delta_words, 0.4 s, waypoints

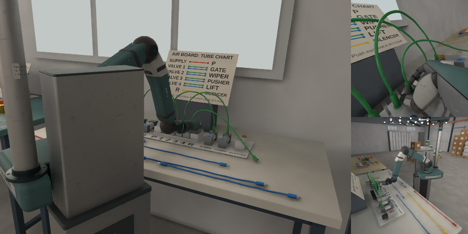R 99 444 1306, 3 44 90, 99 -10 2, 4, tips 21 34 106, 18 61 108, 7 45 63. Base. Camera 502, 1 29 96, 100 -4 0

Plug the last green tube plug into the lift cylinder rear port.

R left 12 up 17 near 45 cw 2 open 5t498496500i499503499m500499506 B500500500
